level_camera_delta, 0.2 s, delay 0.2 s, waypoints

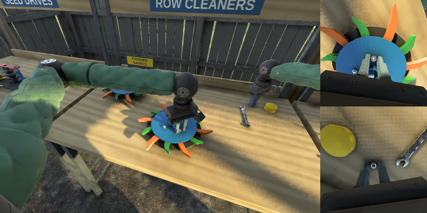R 529 512 659, 0 100 0, -89 0 -45, 21. L 81 457 414, 0 100 0, -93 0 -36, 19. Base. Camera 525, 0 63 78, 100 0 0

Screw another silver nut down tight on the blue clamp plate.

R500501500500500500500 L500501500500396500500 B500500500
